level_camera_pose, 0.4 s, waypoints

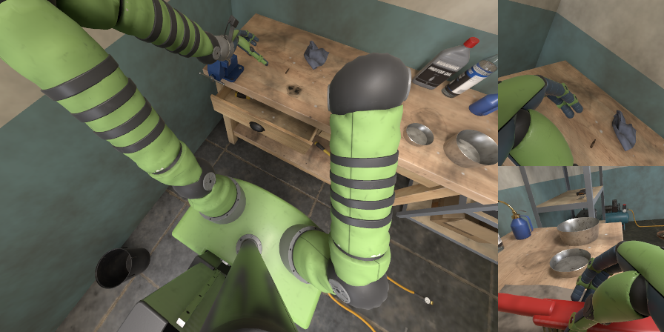R 563 606 453, 45 75 48, 82 -13 -56, 35, tips 16 20 147, 24 69 144, 6 70 144. L 42 434 636, 82 53 20, 27 -5 -96, 118, tips 15 27 141, 23 -110 144, 6 -110 144. Camera 687, 0 93 36, 100 0 0
R641652363545575548582487444035t500500500i500500500m500500500 L511609409582553520527495404118t500500500i500500500m500500500

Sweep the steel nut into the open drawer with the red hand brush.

R641654362545575548581487444020t504531498i498479493m500487495 L510609409582553520527495404118
